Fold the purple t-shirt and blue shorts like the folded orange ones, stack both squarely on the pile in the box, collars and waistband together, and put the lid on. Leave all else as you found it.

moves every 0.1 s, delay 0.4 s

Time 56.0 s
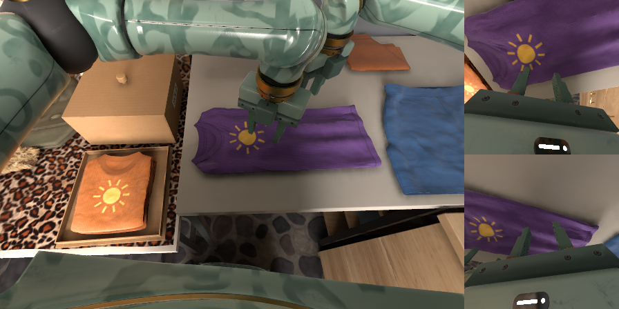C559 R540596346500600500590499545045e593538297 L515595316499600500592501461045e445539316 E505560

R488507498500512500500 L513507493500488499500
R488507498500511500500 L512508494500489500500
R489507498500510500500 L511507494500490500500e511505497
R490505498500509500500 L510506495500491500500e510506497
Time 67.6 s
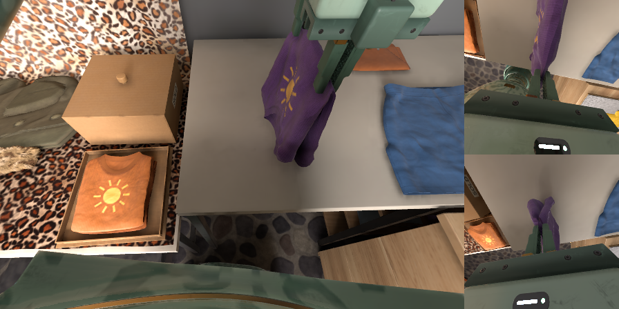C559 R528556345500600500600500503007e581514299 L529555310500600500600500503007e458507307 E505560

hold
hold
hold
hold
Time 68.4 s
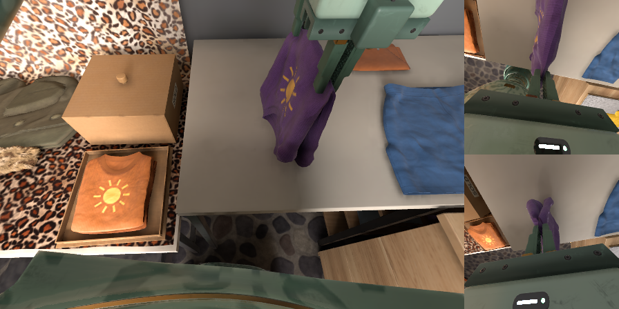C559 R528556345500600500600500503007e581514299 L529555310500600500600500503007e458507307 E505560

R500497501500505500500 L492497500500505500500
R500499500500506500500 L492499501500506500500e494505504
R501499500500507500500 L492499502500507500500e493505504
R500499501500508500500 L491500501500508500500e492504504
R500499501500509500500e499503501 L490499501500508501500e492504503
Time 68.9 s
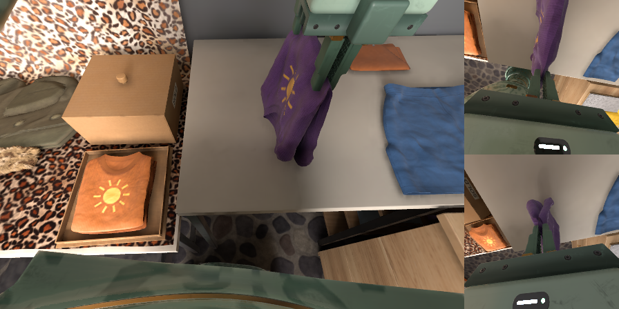C559 R528555346500600500600500498007e581514299 L527554310500600500600500498007e456507308 E505560

R500499500500509500500 L490499501500509501500
R501500500500509500500 L490500502500510500500
R501498501500510500500 L489499504500510500500
R500499499500511500500 L487499503500511500500
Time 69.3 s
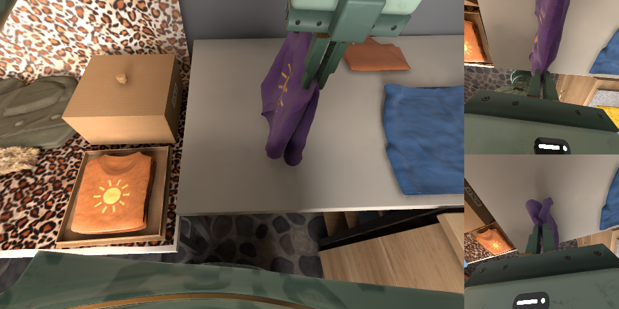C559 R528555346500600500599500487006e580515299 L523554312500600500599500487007e452509310 E505560

R500499499500511499500 L487499503500512500500
R501500500500512499500 L487499504500512500500
R500499499500512500500 L487499505500512501500
R500499498500513500500 L486499505500513501500
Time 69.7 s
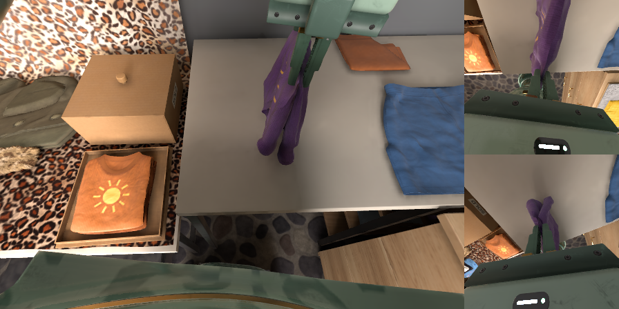C559 R528555346500600500596500472006e580515299 L518554313500600500596500472007e448511311 E505560

R500499498500513500500 L487499505500513500500
R500499498500513500500 L486499506500513500500
R500499498500514500500 L486499507500514500500
R500499497500514500500 L486499507500514500500e489510503
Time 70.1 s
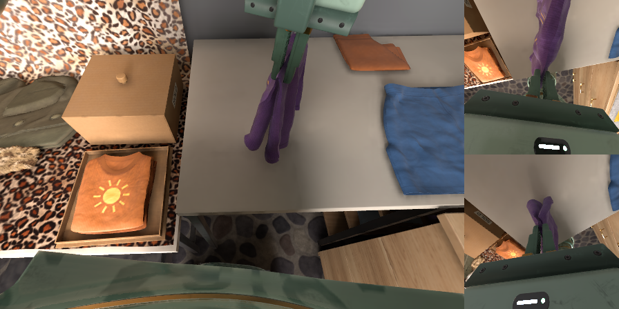C559 R528555346501600500589499455006e580516299 L512554315500600500589500455007e443513313 E505560

R499499497500514500500 L486499507500514500500e491510503
R499499497500514500500 L486499508500514500497e489508502
R499499496500514500497 L486499509500514500500e490508502
R498499495500515500500 L487499509500514501500e491505501
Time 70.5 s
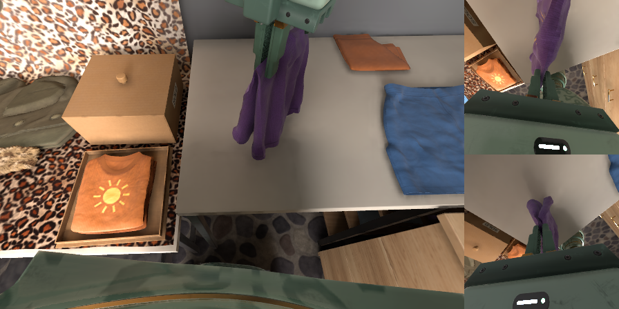C559 R528555345501600500579499438006e581517299 L506553318500600500578500438007e438517314 E505560

R498499495500515500500 L488499509500515501500e489499499
R498499496500514500500 L488499509500515500500e488495498
R497499495500514500500 L488499509500514500500e489499499
R497499494500514500500 L488499510500514500500e491503500
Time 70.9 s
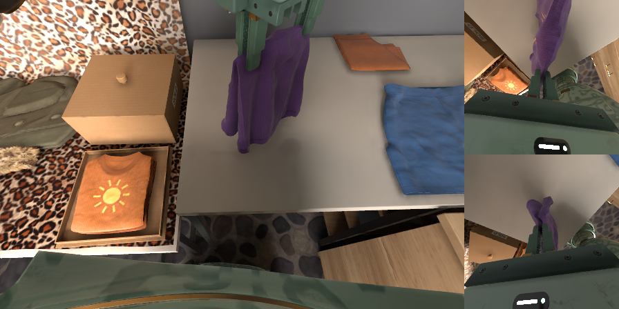C560 R528554344500600500563499423006e581517299 L501553322500600500564500423007e433520315 E505560

R497499495500514500500 L489499510500514500500e491500499
R496499495500513500500 L490499510500513500500e490498498
R495499494499513500500 L490499509501513500500
R496499494500513500500 L491499509501513500500
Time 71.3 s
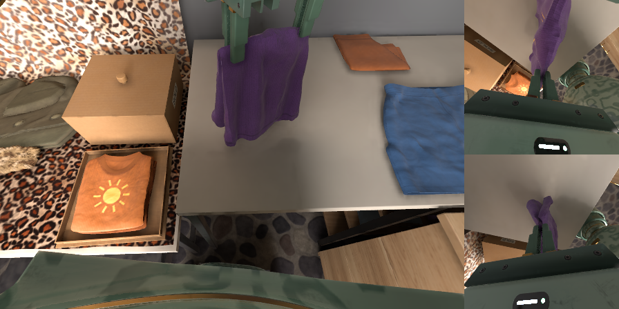C560 R527554342500600500546500411006e581519300 L495553326500600500546500411007e429520314 E505560

R496499495500513500500 L491499509500513500500e494499499
R496499495500512500500 L492499509500512500500e495498499
R495499494500511500500 L493498508500511500500e495500499
R495499494500511500500 L494499508500511500500e497498499
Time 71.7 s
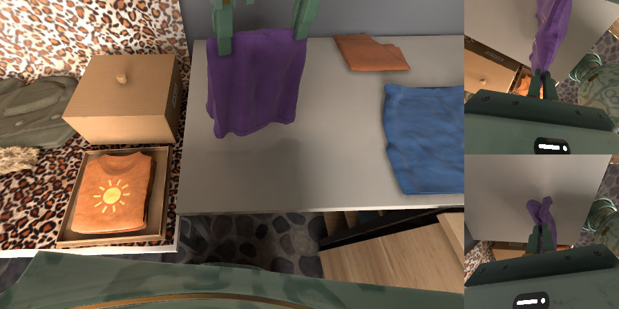C559 R525554340500600500527500404006e581520300 L491553331500600500527500404007e425520314 E505560

R495499495500510500500 L494499508500511500500e497498499
R495499495500510500500 L494499507500510500500e498501500
R495500496500510500500e498498500 L495499507500509500500e498501500
R496500496500509500500 L496499506501509500500e499500500
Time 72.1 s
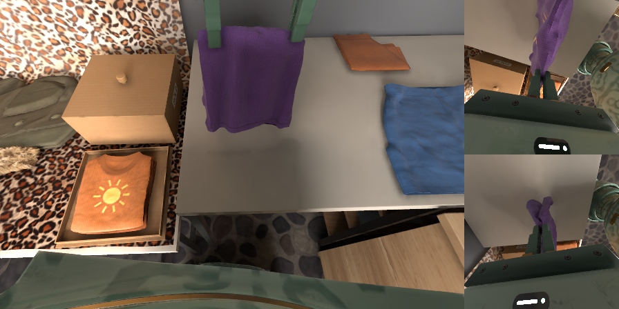C560 R523554338500600500510500401006e580521301 L488553335500600500510500401007e423520314 E505560

R496499496500508500500 L496499505501508500500e498501500
R496499496500507500500 L497499505500507500500e499501500
R496499497499506500500 L497499505500507500500e499502500
R496499497499506500500 L497499504500506500500e500500500
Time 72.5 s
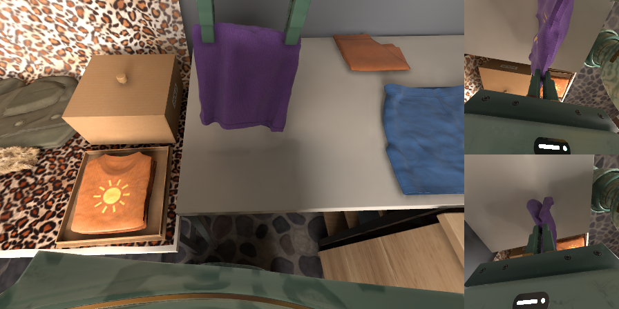C560 R521554336500600500496500400006e580521301 L486553338500600500496500400007e422520313 E505560

R497499497500505500500 L498499503500505500500e498499499
R498499498501503500500 L499499502e499497499
Le500500500
hold
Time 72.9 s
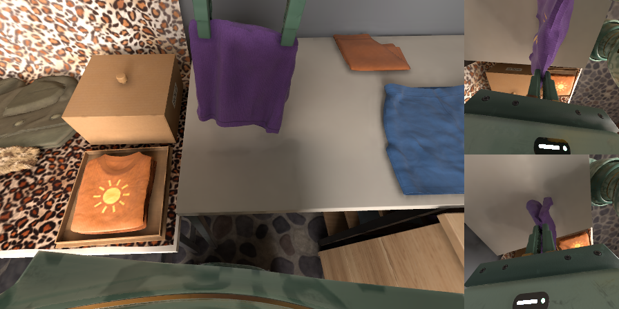C560 R519554335500600499486499401006e578521301 L484553340500600500486500401007e422520313 E505560

hold
hold
hold
L500500499500501500500
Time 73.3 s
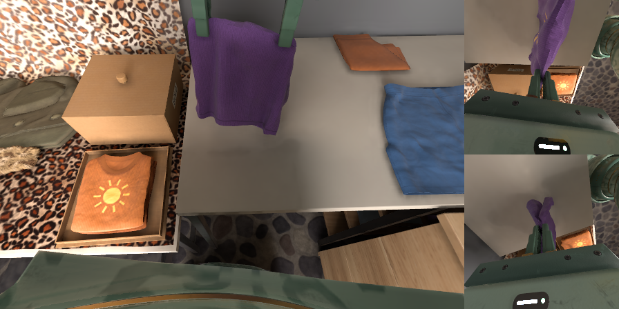C559 R519554335500600500484500401006e578521302 L484553341500600500484500401007e422520313 E505560

B499501500
B499502501
B498503502
B497504503
B497505503
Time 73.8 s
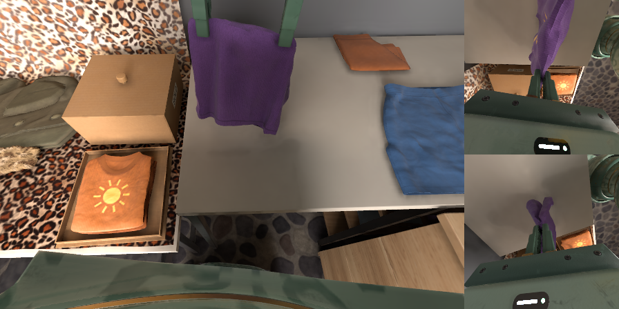C560 R519554335500600500484500401006e578521301 L484553341500600500484500401007e422520313 E505560

B496505504
B496506504
L500499499 B495507505
B495508505
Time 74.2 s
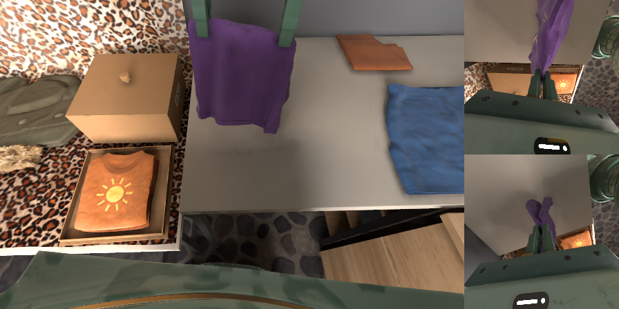C559 R519554335500600500484500401006e578521302 L484553341500600500484500401007e422520313 E505560

B494508505
B494509505
B494509506
B494509506
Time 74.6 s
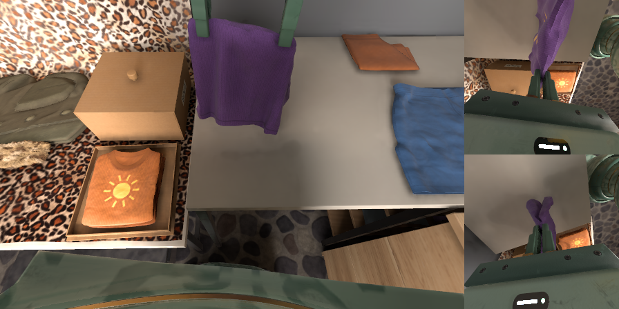C560 R519554335500600500484500401006e578521302 L484553341500600500484500401007e422520313 E505560

B494508506
B494508506
B495508505
B495508505
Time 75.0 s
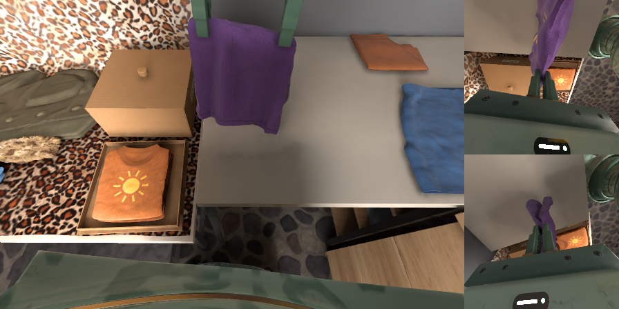C560 R519554335500600500484500401006e578521302 L484553341500600500484500401007e422520313 E505560

B495507505
B495507504
B496506503
B497505503
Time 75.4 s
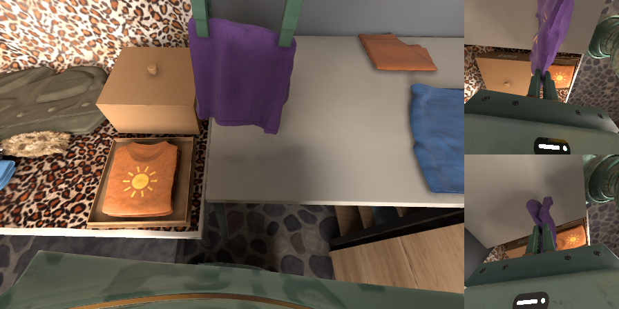C559 R519554335500600500484500401006e578521302 L484553341500600500484500401007e422520313 E505560

B498504503
B498503502
hold
hold
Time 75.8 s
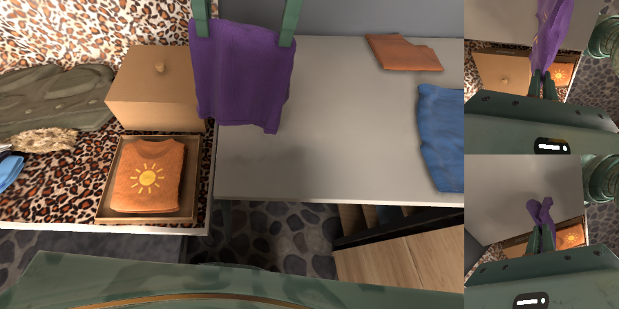C559 R519554335500600500484500401006e578521302 L484553341500600500484500401007e422520314 E505560

hold
hold
hold
hold
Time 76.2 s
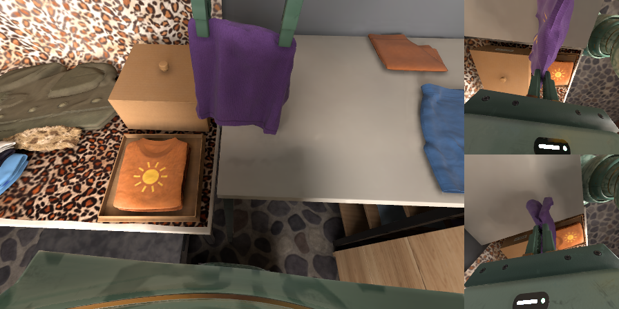C559 R519554335500600500484500401006e578521302 L484553341500600500484500401007e422520314 E505560

hold
hold
hold
hold
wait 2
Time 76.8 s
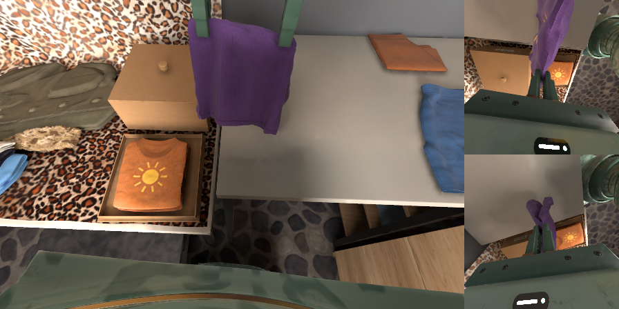C559 R519554335500600500484500401006e578521302 L484553341500600500484500401007e422520313 E505560

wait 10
B499500501
B493500510
B482500526
B470500543
B460499556
B454499563
B453499565
B457499560
